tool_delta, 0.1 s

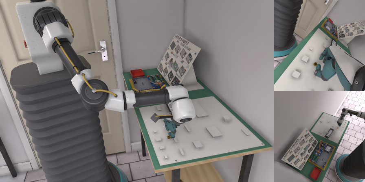R 100 617 769, -1 100 6, -18 -6 98, 8, tips 17 30 107, 18 64 108, 6 43 74, -10 40 66, -21 39 59. Base. Camera 642, -3 46 89, 100 7 0

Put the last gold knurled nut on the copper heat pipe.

R500500506500500500501t500500500i500500500m500500499r500500500l500500500 B500500500
